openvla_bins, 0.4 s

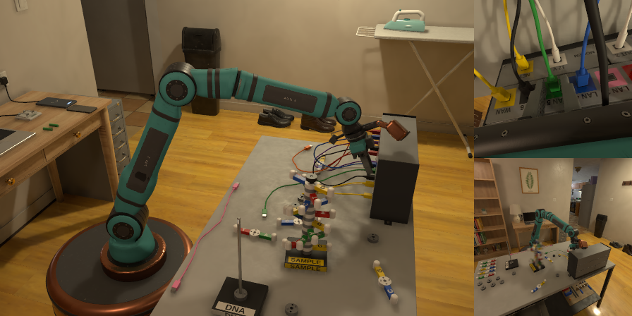R 454 35 1514, 44 84 31, 31 -47 83, 24. Base. Camera 897, -2 -87 -49

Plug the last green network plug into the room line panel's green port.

68 121 114 129 169 151 55 128 128 128
